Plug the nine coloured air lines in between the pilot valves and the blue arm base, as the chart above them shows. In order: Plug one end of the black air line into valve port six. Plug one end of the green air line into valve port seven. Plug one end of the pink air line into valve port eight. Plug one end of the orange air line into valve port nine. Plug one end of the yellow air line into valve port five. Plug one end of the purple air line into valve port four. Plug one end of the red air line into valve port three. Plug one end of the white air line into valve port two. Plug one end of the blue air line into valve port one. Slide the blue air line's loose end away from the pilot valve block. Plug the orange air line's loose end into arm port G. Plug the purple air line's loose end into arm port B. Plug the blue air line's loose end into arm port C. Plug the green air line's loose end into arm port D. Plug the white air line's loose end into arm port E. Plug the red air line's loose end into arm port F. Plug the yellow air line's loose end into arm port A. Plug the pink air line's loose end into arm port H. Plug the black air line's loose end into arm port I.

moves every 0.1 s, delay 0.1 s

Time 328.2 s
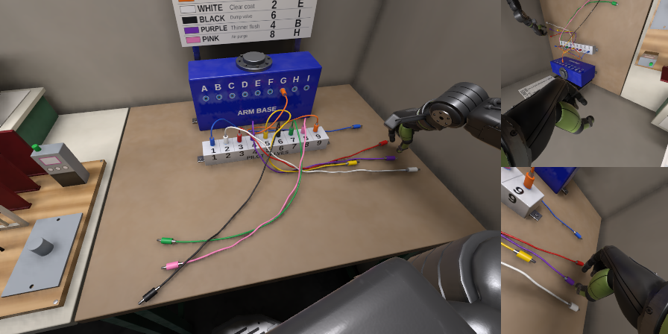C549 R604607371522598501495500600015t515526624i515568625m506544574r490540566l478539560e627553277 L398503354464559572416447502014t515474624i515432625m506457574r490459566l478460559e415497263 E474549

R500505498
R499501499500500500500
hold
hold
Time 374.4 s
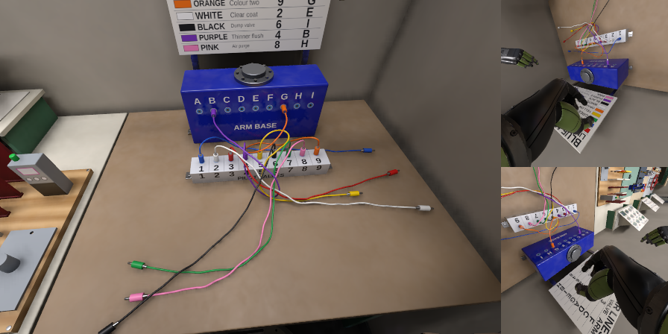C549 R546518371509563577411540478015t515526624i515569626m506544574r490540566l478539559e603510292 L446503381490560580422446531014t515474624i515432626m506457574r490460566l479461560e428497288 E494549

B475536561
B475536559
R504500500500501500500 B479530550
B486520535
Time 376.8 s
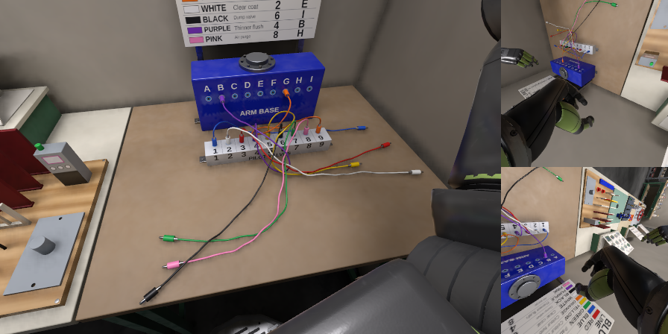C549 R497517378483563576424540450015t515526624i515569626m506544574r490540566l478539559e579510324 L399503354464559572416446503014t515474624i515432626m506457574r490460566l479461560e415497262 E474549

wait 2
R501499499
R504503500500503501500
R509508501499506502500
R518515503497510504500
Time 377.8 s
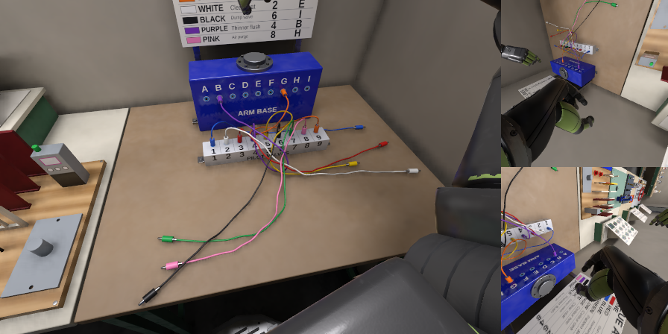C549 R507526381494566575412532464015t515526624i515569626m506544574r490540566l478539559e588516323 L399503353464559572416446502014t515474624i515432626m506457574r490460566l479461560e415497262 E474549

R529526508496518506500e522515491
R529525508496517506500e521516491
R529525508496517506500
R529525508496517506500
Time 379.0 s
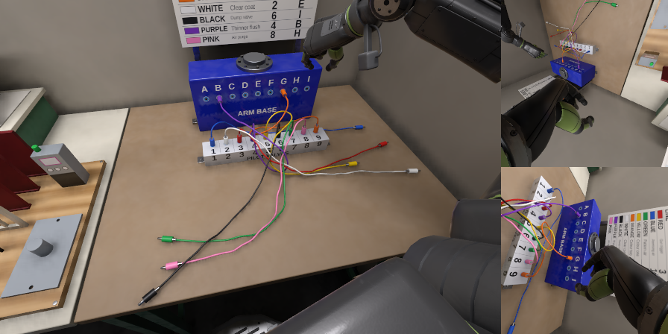C549 R546562393524582552407505536015t515526624i515569626m506544574r490540566l478539559e610538312 L399503353464559572416446502014t515474624i515432626m506457574r490460566l479461560e415497262 E474549

R530525509496518506500
R530525509496518506500
R530525508496517506500
R530525508496517506500
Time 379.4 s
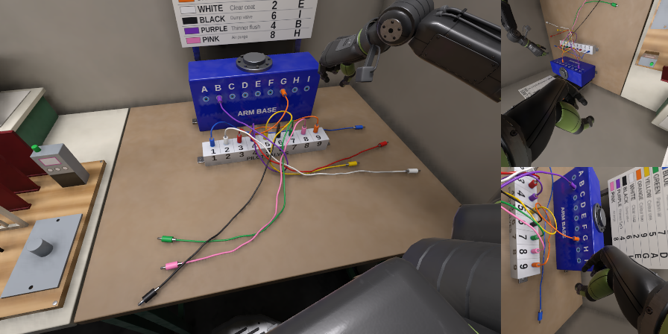C549 R560574397528588539419500559015t515526624i515569626m506544574r490540566l478539559e613543308 L399503353464559572416446502014t515474624i515432626m506457574r490460566l479461560e415497262 E474549

R530525509496517506500
R530525509496518506500
R530525509496518506500
R530526509496517506500
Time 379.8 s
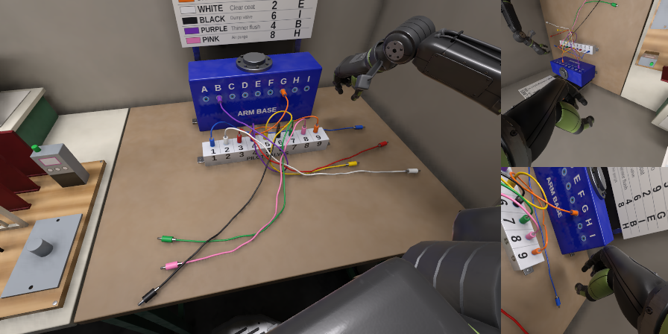C549 R573586401528593525437498578015t515526624i515569626m506544574r490540566l478539559e614545307 L399503353464559572416446502014t515474624i515432626m506457574r490460566l479461560e415497262 E474549

R530526509496517506500
R530525508497517505500e496499504
R529525508497516505500e495498506
R523525506498513504500e495499506
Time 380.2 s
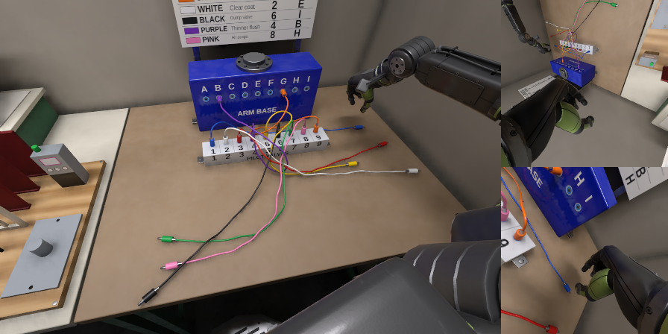C549 R586598405524596512459499591015t515526624i515569626m506544574r490540566l478539559e614546308 L399504353464559572416446502014t515474624i515432626m506457574r490460566l479461560e414497261 E474549

R516525503498509503500
R508519501
R502512499
R499505498
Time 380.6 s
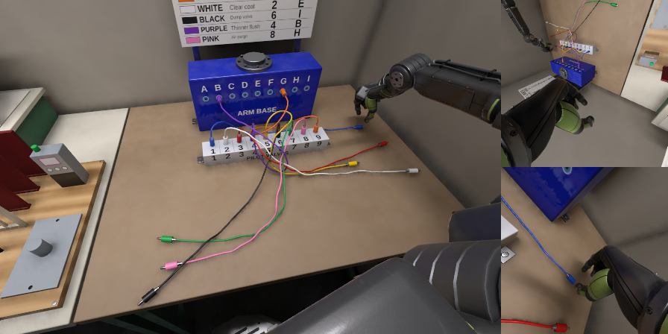C549 R593608407521598505472500596015t515526624i515569626m506544574r490540566l478539559e612546310 L398503353464559572416446502014t515474624i515432626m506457574r490460566l479461560e415497262 E474549

R499500498500501500500
hold
hold
hold
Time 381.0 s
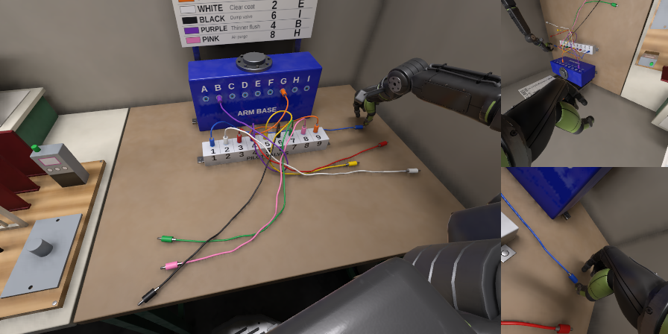C549 R593610407521598505473500596015t515526624i515569626m506544574r490540566l478539559e612546310 L399503353464559572416446502014t515474624i515432626m506457574r490460566l479461560e415497262 E474549

hold
hold
R498498498
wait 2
R500498499
hold
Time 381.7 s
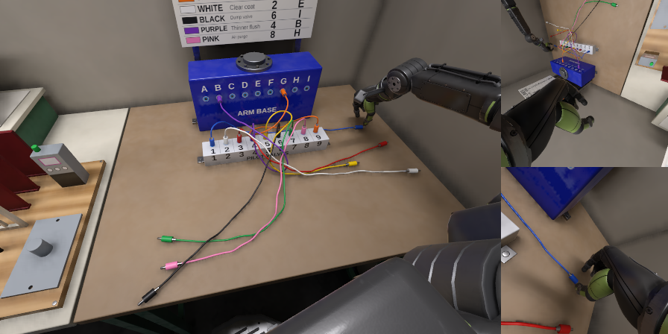C549 R593610407521598505473500596015t515526624i515569626m506544574r490540566l478539559e612546310 L399503353464559572416446502014t515474624i515432626m506457574r490460566l479461560e415497262 E474549

R499499499501499498500
R498501498502499494500
R498504498504499489500
R497506498505499484500
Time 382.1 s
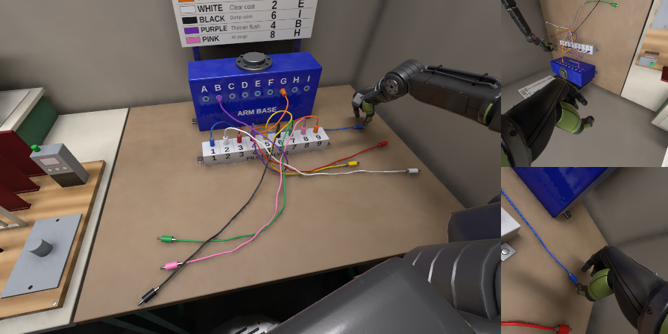C549 R593611407526596507472500596015t515526624i515569626m506544574r490540566l478539559e612546310 L399503353464559572416446502014t515474624i515432626m506457574r490460566l479461560e415497262 E474549

R496508499505499482500
R496508499506499481500
R497509499506499481500e494506510
R496508499506499482500
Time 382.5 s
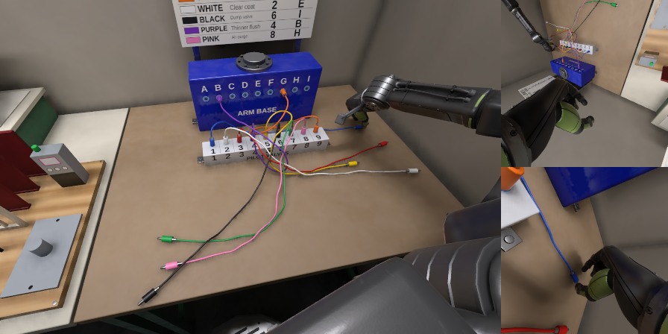C549 R593614407551585515471500596015t515526624i515569626m506544574r490540566l478539559e610546313 L398503353464559572416446502014t515474624i515432626m506457574r490460566l479461560e415497262 E474549

R497508498505499484500t500504500i500495500
R497505498505499487500
R499504498503500491500t500504500i500495500
R500502499t500501500
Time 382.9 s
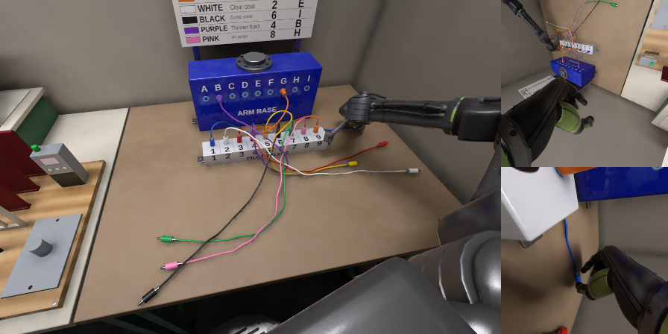C549 R592617407567571521470500596010t515529624i515565626m506544574r490540566l478539559e607549316 L399503353464559572416446502014t515474624i515432626m506457574r490460566l479461560e415497262 E474549

R500502499t501507499i501492498m500500499r500500499
R500502498t500502500i500499500m500500501r500500501
R500502498t501505498i501494498m500500499r500500499l501500500
R500503499t499499501i499503501m500500501r500500501
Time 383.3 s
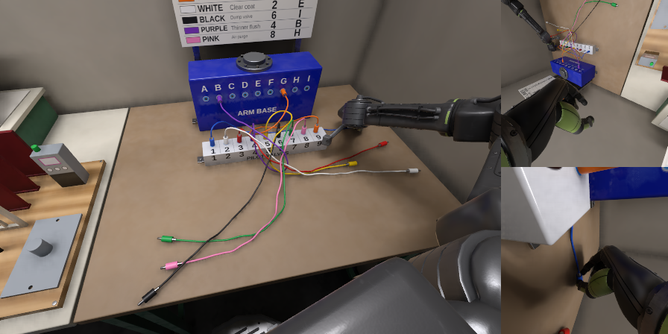C549 R593619407569570521471500596004t515533624i516561625m506544574r490540566l478539559e606549318 L399503353464559572416446502014t515474624i515432626m506457574r490460566l479461560e415497262 E474549

R500502499
R499501499t500498501i499502501
Rt501505499i501496499m500500499r500500499
R500500499t501507498i501495498m500500497r500500497l500500497
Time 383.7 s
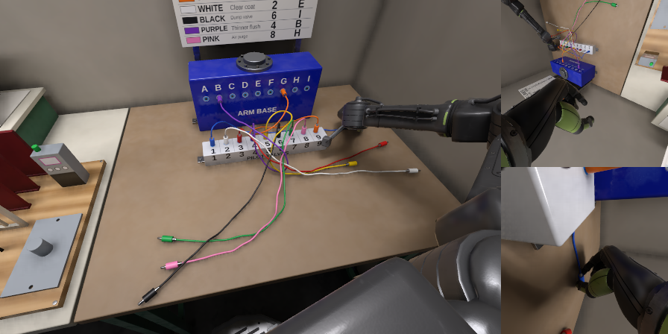C549 R593620408569569521471500596005t515532625i515561626m506544575r490540566l479539559e605549318 L399503353464559572416446502014t515474624i515432626m506457574r490460566l479461560e415497262 E474549

Rt501505499i501494499
Rt500502499i501495499m500500497r500500497
Rt501508498i502489497m500500497r500501498l500501499
Rt502517494i504481493m500500497r500501498l500501498
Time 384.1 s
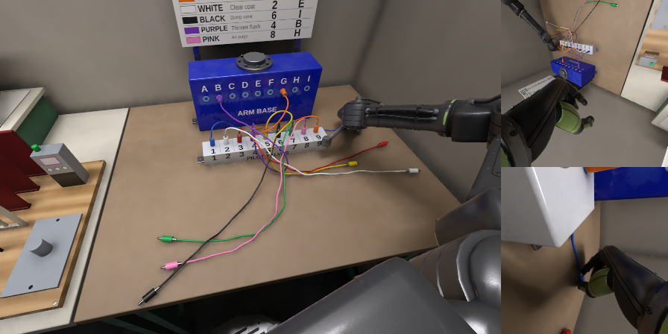C549 R593620408569569521471500596003t515534624i516560626m506544571r490540563l479539556e605549318 L399503353464559572416446502014t515474624i515432626m506457574r490460566l479461560e415497262 E474549

Rt503527489i505473487m500500497r500500497
Ri505473487m500500497r500500497l500501498
Ri504473487m500500497l500501498
Rt505526489m500500497r499501497l500501498
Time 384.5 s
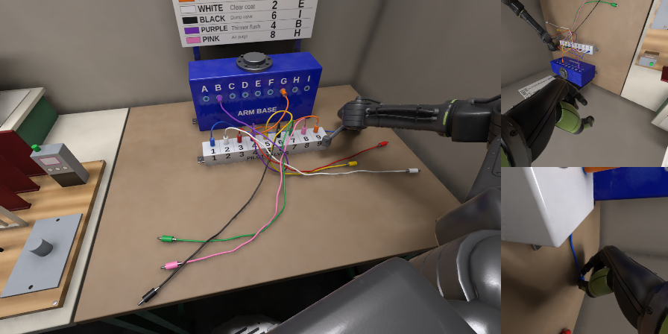C549 R593620408569570521471500596000t514536624i516558625m506544567r491540560l478541554e605549318 L399503353464559572416446502014t515474624i515432626m506457574r490460566l479461560e415497262 E474549

Rm500500497l500501498
Rl500501498
Rm500501498r500501499
Rt502514495i502486495m500500499
Rt499500500i500499500m500500501r500500501l500499501
Rt500498500i500502500
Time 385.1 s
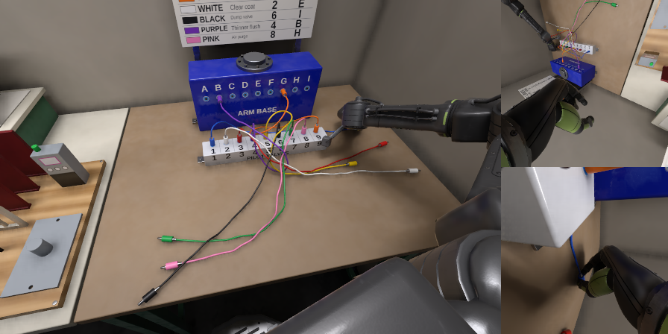C549 R593620408569570521471500596001t514535624i516558625m507545563r490542557l478542551e605549318 L399503353464559572416446502014t515474624i515432626m506457574r490460566l479461560e415497262 E474549

Rt500496500i499504500
Ri500505500
hold
hold
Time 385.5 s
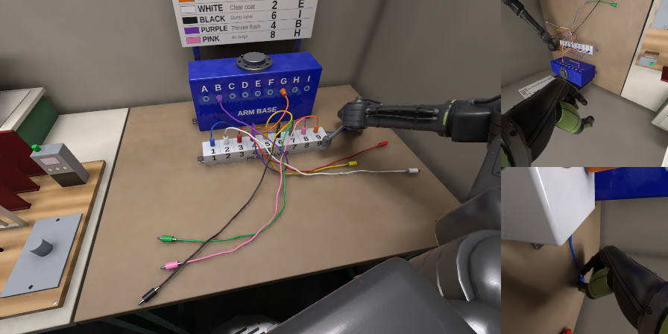C549 R593620408569570521471500596006t514531624i516559625m507544565r490541558l478541552e605549318 L399503353464559572416446502014t515474624i515432626m506457574r490460566l479461560e415497262 E474549

Ri499504501
R500499499i499505501
R500496499
R500495499t502503500i500499500m500499509r500499508l501498507
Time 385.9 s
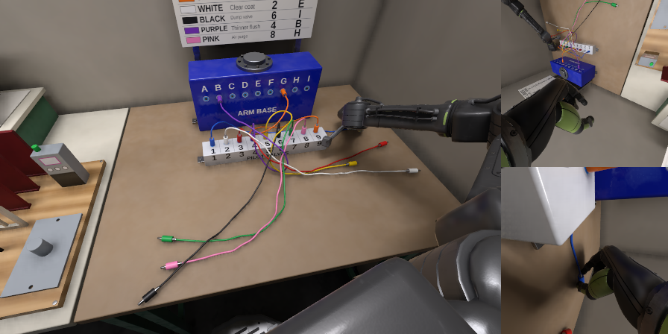C549 R593620408569570521471500596008t514531624i515563625m507544565r490541558l478541552e605549318 L399503353464559572416446502014t515474624i515432626m506457574r490460566l479461560e415497262 E474549

R499495499t502509498i501490498m500499507r500499506l501498506
Rt503517495i503482494m500500503r500500502l501499502
Rt500502500i500498500m499501503r500500502l500500502
R500500498t500503499i500498499m500500499r500500499l500500499
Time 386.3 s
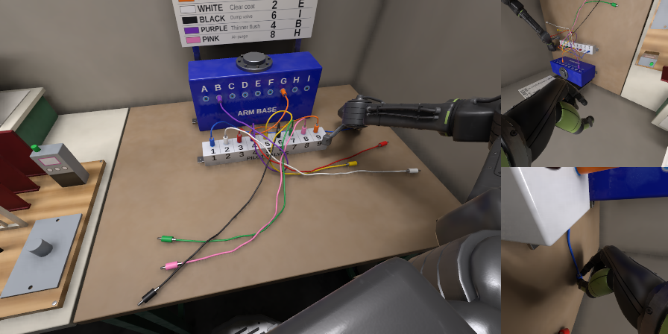C549 R592618408569570521471500596000t515537623i516557624m507543571r490540563l479539557e606549318 L399503353464559572416446502014t515474624i515432626m506457574r490460566l479461560e415497262 E474549

R500504498t501503499m500500497r500501497l501501498
R501505499t502503499m500500497r500500497
Rt502502500i500498500m500500497r500500497l501501498
Rt503503500i500497499m500500497r500501497l500500498
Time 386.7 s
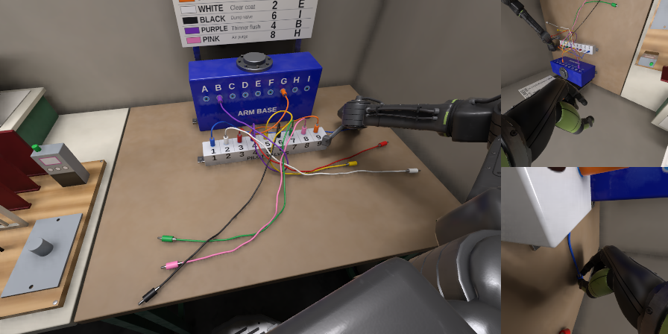C549 R593619408569570521471500596000t513537623i516558624m506544569r490541561l479540555e606549318 L399503353464559572416446502014t515474624i515432626m506457574r490460566l479461560e415497262 E474549

Rt504510498i502490497r500501498
Rt505519493i503481492l500501498
Rt506524490i504477490m500501498r500501498
Rm500501498l500501498
Rt506524490m500501497
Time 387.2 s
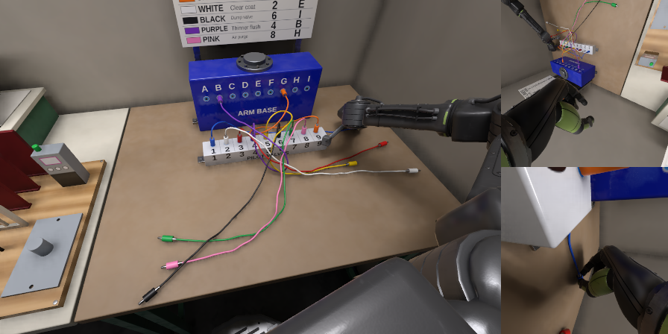C549 R593619408569570521471500596000t513538623i516557624m507544566r490542559l479541553e605550319 L399503354464559572416446502014t515474624i515432626m506457574r490460566l479461560e416497263 E474549

Rt506523490i503477489r500501498
Ri503476488
Rt508521491i503475488
hold
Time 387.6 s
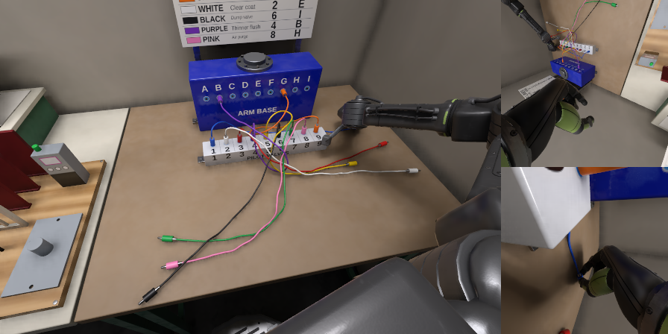C549 R593619408569570521471500596000t512540622i517558625m507545563r490543556l478541552e605549318 L399503354464559572416446502014t515474624i515432626m506457574r490460566l479461560e416497263 E474549

R501503498t504511496i502487495
Rt500501500i501500500
Rt500498500i501502500
Rt501497500i501504500
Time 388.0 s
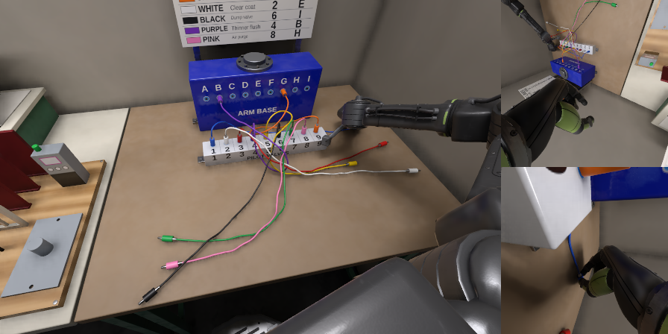C549 R592619408569570521471500596000t511539623i516559625m507545563r490543556l478541551e605550319 L399503354464559572416446502014t515474624i515432626m506457574r490460566l479461560e416497263 E474549

Ri500502500
hold
R501498498
R500494498i500502500
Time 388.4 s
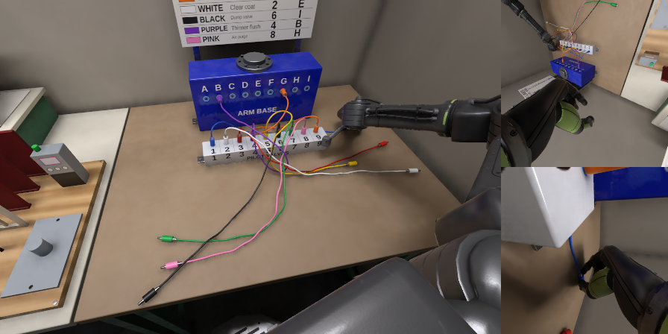C549 R592620408569570521471500596003t511535623i516561624m507545563r490543556l478541551e605550318 L399503354464559572416446502014t515474624i515432626m506457574r490460566l479461560e415497262 E474549

R500493499t503500501i499499500m500499511r500497510l501498508
R500494499t503506499i500493498m500499509r500498508l501498506
Rt504512497i502486496m500500504r500499503l500499502 L499499497
Rt501499500i500501500m499500503r500500503l500500502
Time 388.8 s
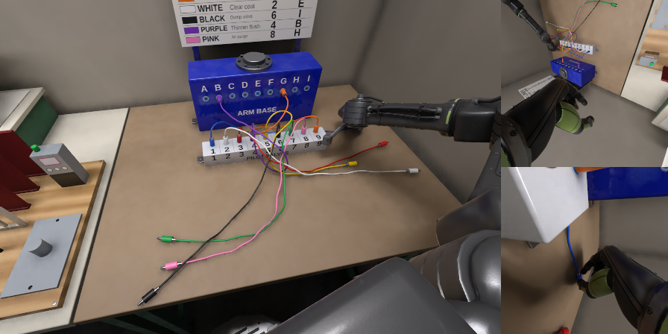C549 R593618407569570521471500596001t514536623i516560624m507543571r490540563l479539557e606549317 L399503353464559572416446502014t515474624i515432626m506457574r490460566l479461560e415497262 E474549

R499501499t501500500i500501500m500500501r500500501l500500501
R499506499m500500499r500500499l501500500
R499506499t501502500i500498500m500500497l500500498
Rt503502500m500500497r500500497l500500498
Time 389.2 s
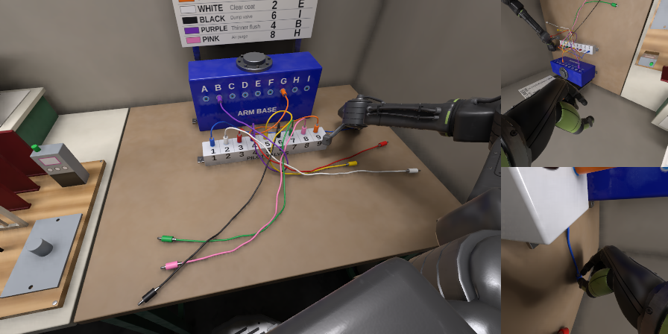C549 R592619408569570521471500596000t513539622i516558624m506544572r490541564l479539558e606549318 L399503353464559572416446502014t515474624i515432626m506457574r490460566l479461560e415497262 E474549

R501503499t505502500m500500498r499501498l500501498
Rr499501499l500501499
hold
Rm500500501r500500501l500500501
hold
Rt506503499
hold
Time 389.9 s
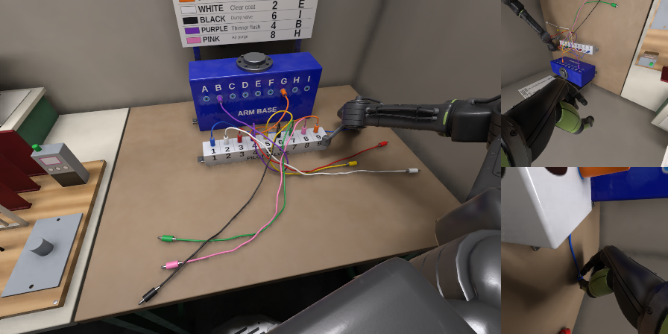C549 R592619408569570521471500596000t512538623i516559624m507544570r490541561l478540556e605550319 L399503354464559572416446502014t515474624i515432626m506457574r490460566l479461560e416497263 E474549

R501501499t503502500i500499500
R501498499t500500501i500500501
R501497499t500498500i500502500
Rt500496500i500504500
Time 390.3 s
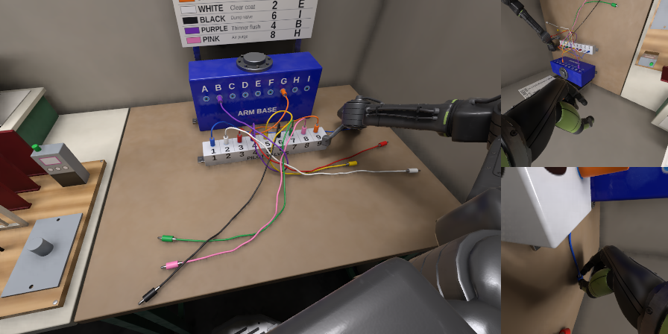C549 R592619408569570521471500596000t512537623i516559625m507544570r490541562l478540556e606550318 L399503354464559572416446502014t515474624i515432626m506457574r490460566l479461560e415497263 E474549

Rt500495500i500505500
R500499498i500503500
R500500499t501495501i499502500m500500501r500500501l500500501
R499500499t502495501i499502500m500500502r500500502
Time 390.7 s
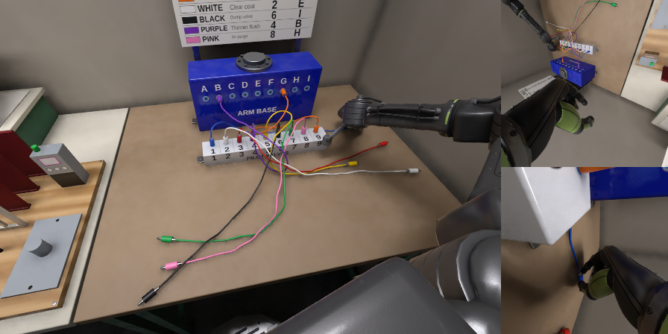C549 R593619407569570521471500596006t511533623i516563625m507544570r490541562l478540556e606549317 L399503353464559572416446502014t515474624i515432626m506457574r490460566l479461560e415497262 E474549

R499499499t502496501l500500502
Rt502497501i500502501m500500502r500500502
Ri500502500m500500502r500500502
hold
Rm500500502r500499501l501499501
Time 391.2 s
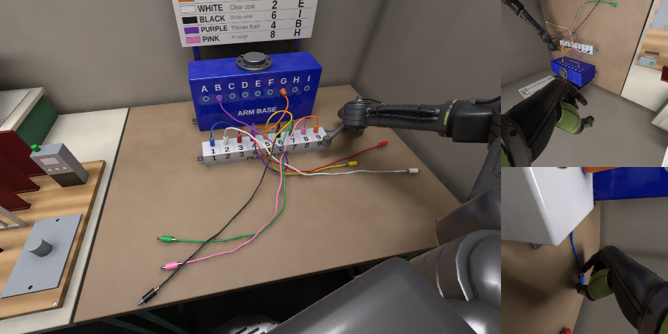C549 R592619407569570521471500596014t514527625i515567625m507544573r490541565l478540558e605550318 L399503353464559572416446502014t515474624i515432626m506457574r490460566l479461560e415497262 E474549

Rt501506500i500497500r500499501
Rl501499501
Rt501506500
Rt500505500i500496501
Rt500505500
